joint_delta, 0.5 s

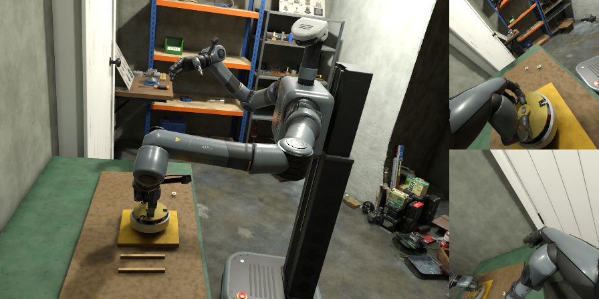R joints 27 54 4 114 -89 63 -119, 509 -103 351, -3 92 -38, 100 1 -5, 96, tips 17 -13 122, 29 106 123, 6 107 125, -18 107 121. L joints 19 84 -15 79 122 -83 -75, 499 499 81, -1 -3 -100, -36 93 -3, 9, tips 17 -28 108, 25 -62 110, 6 -45 64, -14 -43 56. Torso joints 573. Camera 322 1357 648, -1 -92 -38, -99 -5 13

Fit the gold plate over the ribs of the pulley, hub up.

R499500500500500500500500 L509499482494504503489491t503483493i499519488m500500500r500500500
